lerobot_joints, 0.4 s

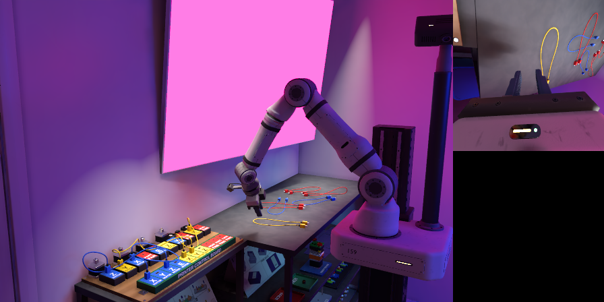R joints 85 37 114 -52 45 29, -18 -482 109, -56 -1 -83, -78 -33 53, 28. Torso joints 557. Base. Camera 1444 295 654, -83 -53 -18, -54 84 0
{"j1.pos": 84.6, "j2.pos": 37.3, "j3.pos": 114.4, "j4.pos": -52.3, "j5.pos": 44.5, "j6.pos": 29.2, "grip.pos": 26, "t1.pos": 556.6, "forward.pos": 0.0, "left.pos": 0.0, "turn_left.pos": 0.0}

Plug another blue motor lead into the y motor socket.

{"j1.pos": 95.2, "j2.pos": 40.2, "j3.pos": 110.7, "j4.pos": -55.0, "j5.pos": 49.3, "j6.pos": 10.2, "grip.pos": 26, "t1.pos": 556.6, "forward.pos": 0.0, "left.pos": 0.0, "turn_left.pos": 0.0}
